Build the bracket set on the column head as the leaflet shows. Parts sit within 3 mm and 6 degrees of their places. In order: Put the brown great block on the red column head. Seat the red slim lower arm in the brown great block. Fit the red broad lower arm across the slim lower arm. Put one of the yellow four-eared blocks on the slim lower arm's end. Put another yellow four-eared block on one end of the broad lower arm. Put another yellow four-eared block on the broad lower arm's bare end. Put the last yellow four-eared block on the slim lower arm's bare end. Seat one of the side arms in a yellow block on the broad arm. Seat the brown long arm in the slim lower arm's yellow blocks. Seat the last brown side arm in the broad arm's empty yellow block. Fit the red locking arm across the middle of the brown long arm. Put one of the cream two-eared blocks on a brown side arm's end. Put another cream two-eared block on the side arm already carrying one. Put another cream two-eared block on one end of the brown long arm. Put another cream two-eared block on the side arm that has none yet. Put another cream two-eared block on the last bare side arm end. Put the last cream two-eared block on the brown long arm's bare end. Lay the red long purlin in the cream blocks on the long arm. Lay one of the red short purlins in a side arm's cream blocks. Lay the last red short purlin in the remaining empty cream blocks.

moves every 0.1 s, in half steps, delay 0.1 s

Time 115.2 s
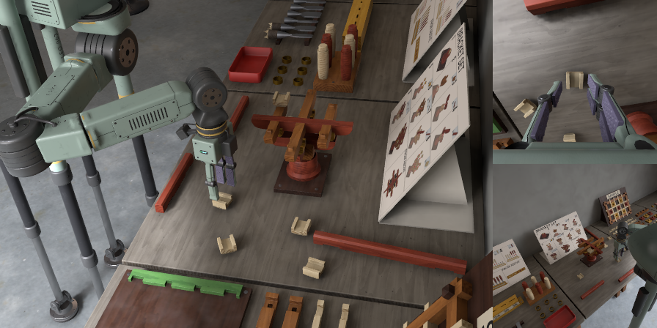C538 R469723515500600501545500589044e382670489

R502508501
R502520501
R500530500
R501538498
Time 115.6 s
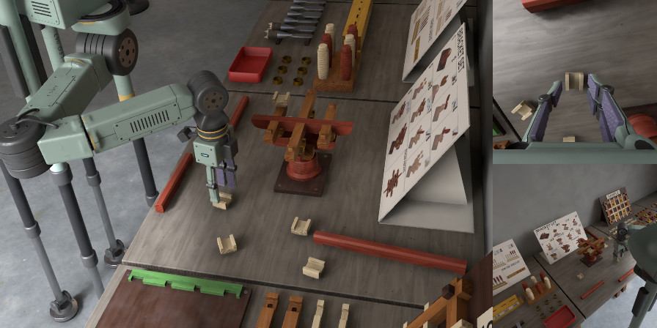C538 R469727515500600501545500589044e382672490

R500536500
R500526500
R500514500
R500506500
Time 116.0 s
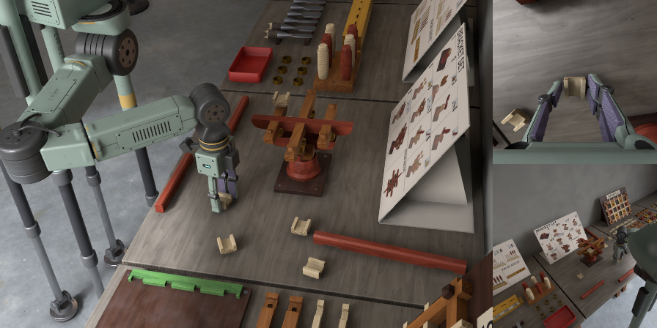C538 R469732515500600501545500589044e382674490

hold
hold
R500500500498500499460
R500500500498500499460
R500500500500500500460
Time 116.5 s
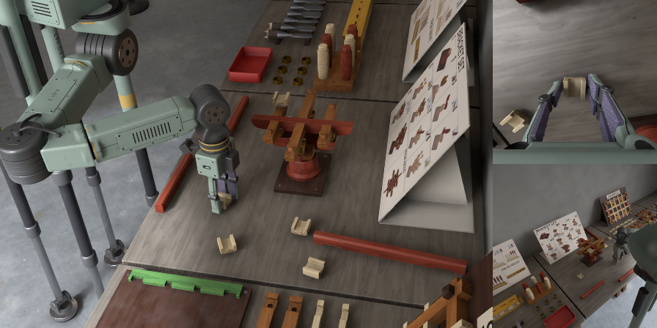C538 R469733515500600500545500589043e382675490

R500500500500500500460
hold
R500500500
hold
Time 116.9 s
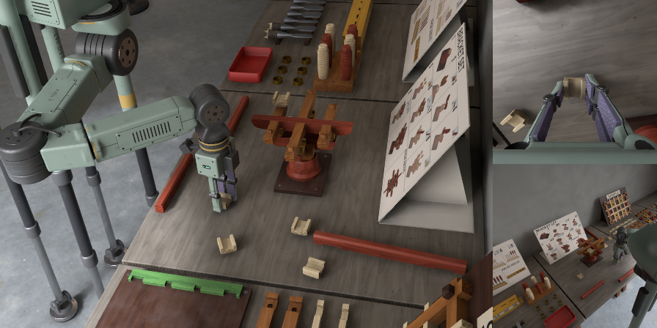C538 R469733515500600500545500589033e382674490

hold
hold
hold
R502484501500502500500
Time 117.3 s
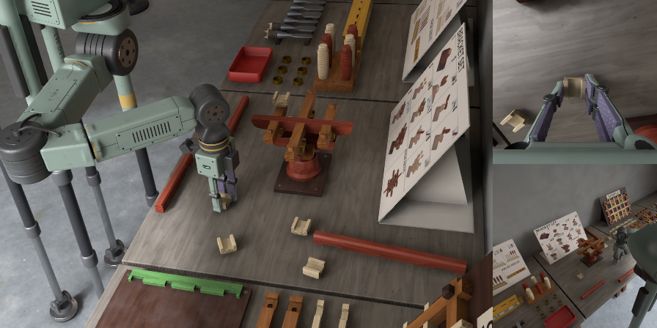C538 R469733515500600500545500589033e382674490

R504466502500508500500
R513446505500518500500
R520434509502528501500
R526424511501534503500
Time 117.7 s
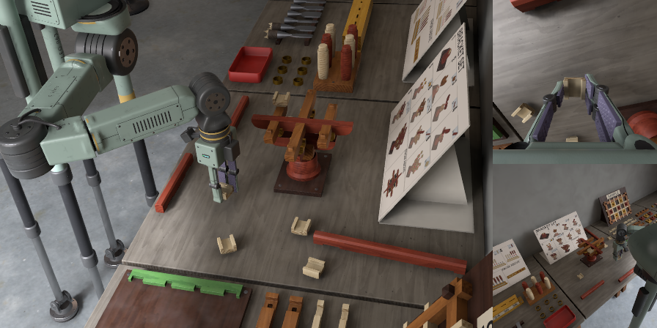C538 R471723516500600500555500583033e385669489

R527422513500538500500
R529422512500538500500
R529422512500538500500
R528424512502538501500
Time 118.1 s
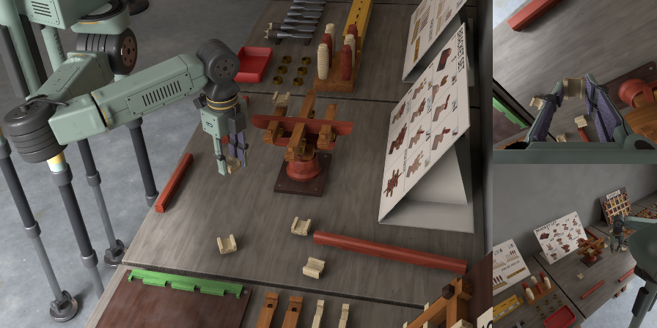C538 R477706519500600500576500565033e394658487

R528428512500538500500e527418509
R528436512500538500500e525418513
R529448512500538500500e528436512
R529464512500538500500
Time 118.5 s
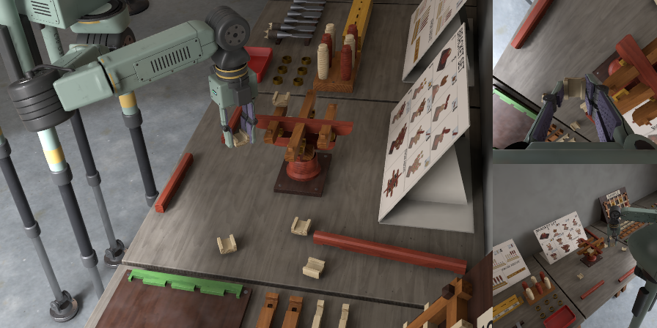C538 R483692521500600500591500542033e400644489

R529474512500540500500
R528486512500540500500e529486503
R528496512501538498500e528498501
R528500512501538498500e527492503
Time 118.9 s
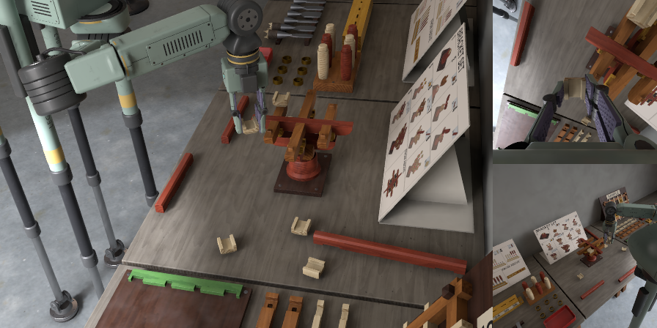C538 R489689524500600500599500514033e406639490

R528500512500536500500e528484505
R527500513500538500500
R527502513500538500500
R524502510500532500500
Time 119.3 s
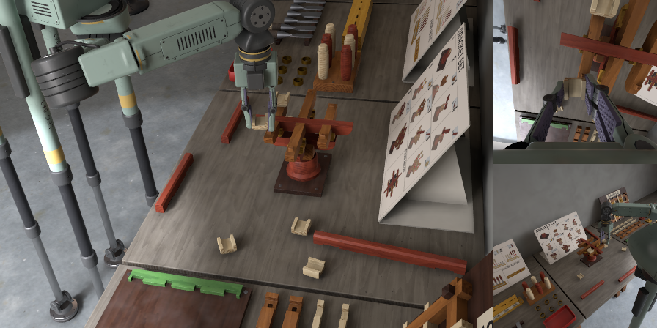C538 R494689526500600500599500489033e411637491

R518504508500524500500
R511510505501516498500
R506514502
R502510501500502500500
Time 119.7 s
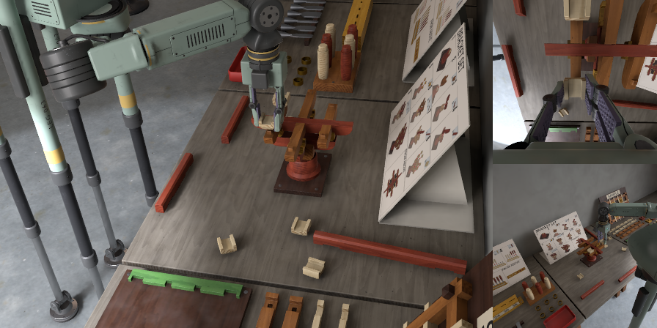C538 R498691528500600501596500474033e415635492

R500504500
hold
hold
R500504500
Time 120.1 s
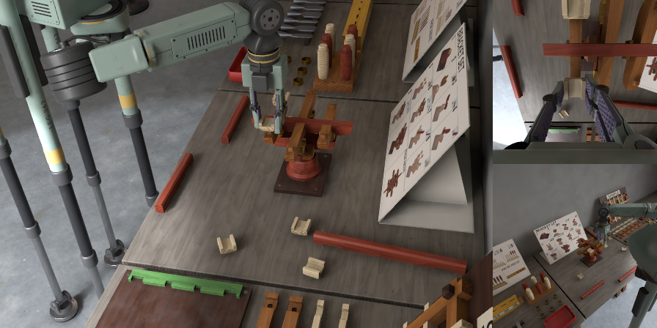C538 R498691528500600500596500473033e415635492

R500510500499500497500
R500516500
R500516500
R500510500
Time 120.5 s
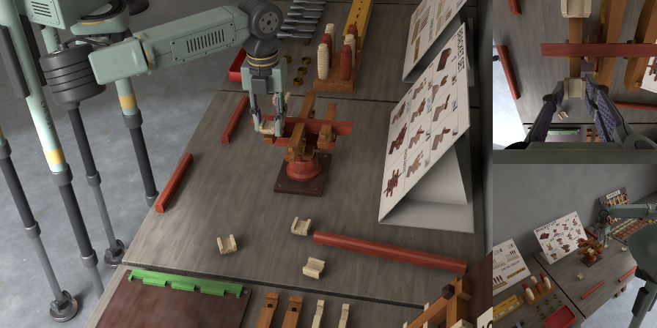C538 R498694528501600500596499473033e414636492

hold
R500500500
hold
R500500500500500500511
hold
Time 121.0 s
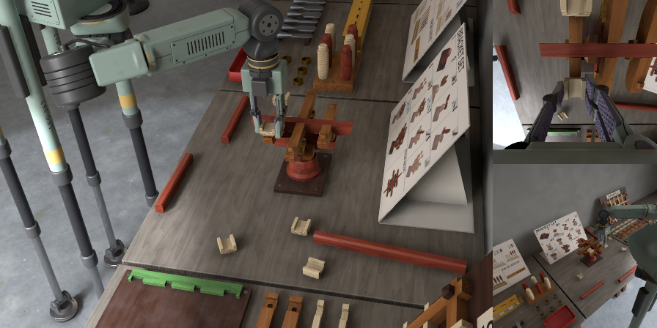C538 R498694528501600500596499473033e414636492

hold
hold
R500496500
R501480498
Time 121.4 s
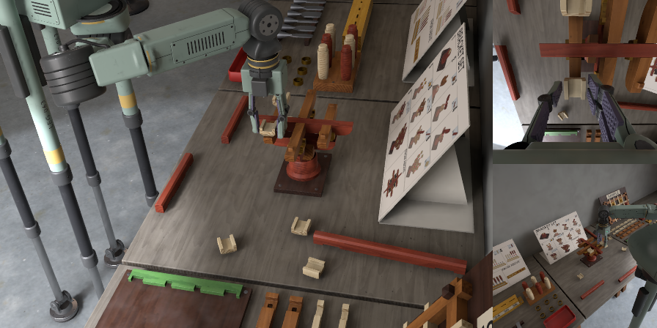C538 R498694528501600500596499474044e414636492

R498464495
R486458472500492500500
R471464446500482500500
R457480421500476500500
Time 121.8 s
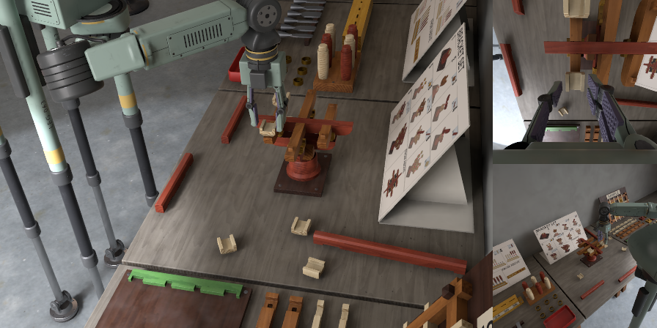C538 R496687524501600500597499478044e409635492

R451500410499472502500
R448526407499470502500
R451548410499472502500
R457568421499476502500
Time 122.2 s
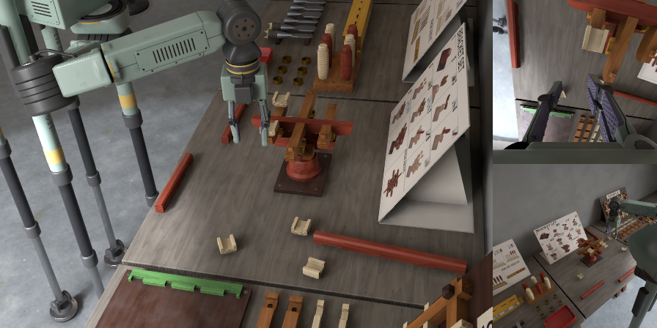C538 R486689505501600500600499498044e396644490

R461580432500478500500
R465590438500480500500
R468592441497482501500
R471586446497484501500
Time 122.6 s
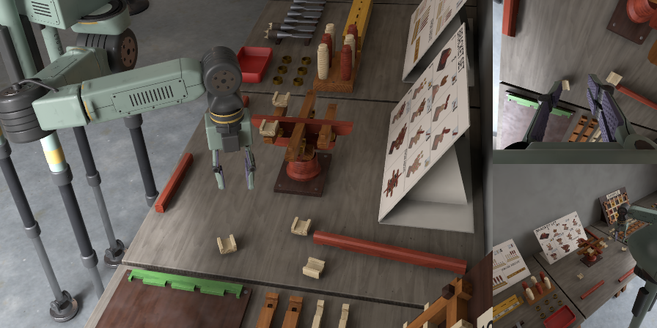C538 R478707490500600501599500513044e387656489

R473578452498484499500
R480562461498488499500
R487542475498492499500
R494520489
